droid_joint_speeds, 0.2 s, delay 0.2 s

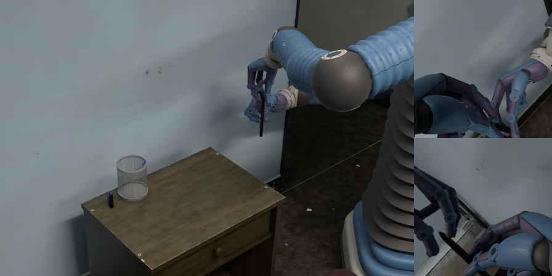R joints 0 14 -18 101 101 -29 1, 589 -9 584, 9 100 1, 100 -9 0, 6, tips 15 32 144, 24 53 143, 6 53 142, -10 36 58. L joints 83 37 -104 117 46 -48 45, 588 -1 651, -3 3 -100, -63 77 4, 19, tips 15 -25 144, 24 -59 142, 6 -59 142, -8 -32 71. Torso joints 272. Camera 627 1659 1560, 6 -84 -54, -100 -9 2

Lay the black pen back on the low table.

[0.00, 0.00, 0.00, 0.00, 0.00, 0.00, 0.00, 1.00, 0.000, 0.000, 0.000, 0.000, 0.000, 0.000, 0.000, 0.000, 0.000, 0.000, 0.000, 0.000, -0.21, -0.18, 0.18, 0.06, -0.38, -1.01, 1.20, 0.83, 0.000, 0.000, 0.000, 0.000, 0.000, 0.000, 0.000, 0.000, 0.000, 0.000, 0.000, 0.000, -0.001]
